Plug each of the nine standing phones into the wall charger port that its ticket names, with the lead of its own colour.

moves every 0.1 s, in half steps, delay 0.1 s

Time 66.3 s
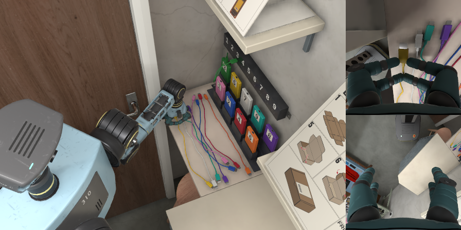C554 R468671278500600499549501587112t519434631i519566631m481566631r481434631e408639237 L485806466499600502594500535011t519513608i519486608m481494610r481506610e440756404

L499508487t500497499i500504497m500507495r500493495
L500518476t500497498i500505496r500492494
L502526467t500497498i500506496m500508494
L503530465t500496498i500507496m500509494r500491494
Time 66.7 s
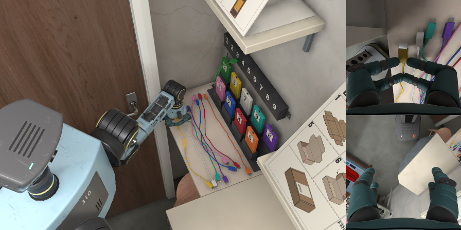C554 R468671278500600499549501587112t519434631i519566631m481566631r481434631e408639237 L485808465499600502594500535010t519513608i519486609m481494610r481506610e439757403

L501528474t500499499i500503498m500506496r500494496
L500526483
L499518494t500501500i500500499m500502497r500498497
Lt500504502i500497501m500494499r500506499
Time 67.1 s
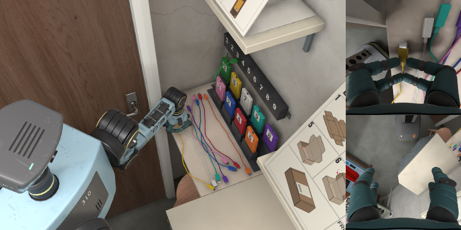C554 R468671278500600500549500587112t519434631i519566631m481566631r481434631e408639237 L485812460499600502594500535008t519512607i519488608m481494610r481506610e439758399

L498504499t500506502i500495502m500489499r500511499
Li500494503m500489500r500511500
Lt500504501
Lt500501500i500498500
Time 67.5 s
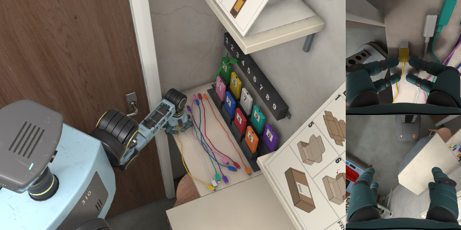C554 R468671278500600500549500587112t519434631i519566631m481566631r481434631e408639237 L485814460499600502594500535017t519517609i519484609m481485609r481514609e439758399

hold
hold
L496502502
L496506502
L496510502
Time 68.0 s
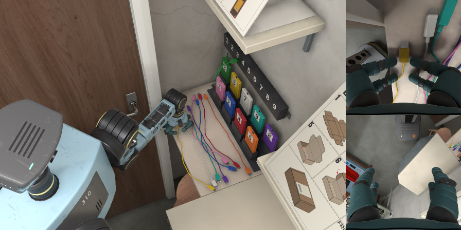C554 R468671278500600500549500587112t519434631i519566631m481566631r481434631e408639237 L485814460499600502594500535020t519518609i519482609m481482609r481518609e439758399

L496512502
hold
L497510500500498500500t500495500i500505500m500504501r500496501
hold
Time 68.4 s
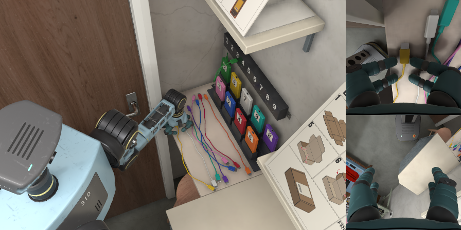C554 R468671278500600500549500587112t519434631i519566631m481566631r481434631e408639237 L485814460499600502594500535019t519518609i519482609m481483608r481518608e439758399

L499510502t500495500m500504501r500496501
Lt500501500i500499500m500504501r500496501
Lm500504501r500496501
Lm500504501r500496501
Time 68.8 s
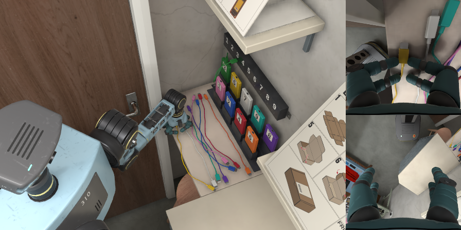C554 R467671278500600500549500587112t519434631i519566631m481566631r481434631e408639237 L485815460499600502593500536013t519515608i519485608m481489608r481511608e439758399

Lt500501501i500499501m500503502r500496502
Lm500503502r500497502
Lm500503501r500497501
Lm500504501r500496501
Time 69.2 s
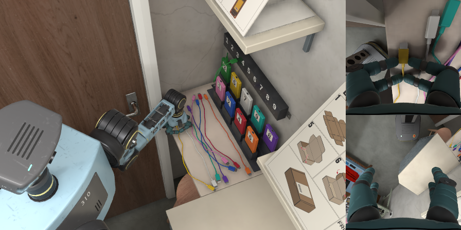C554 R467671278500600500549500587112t519434631i519566631m481566631r481434631e408639237 L485815460500600502593500536014t519515608i519485608m481492608r481507608e439758399

hold
Lm500504501r500496501
Lr500496501
Lm500499501
Lt500498499i500503498m500503498r500497498
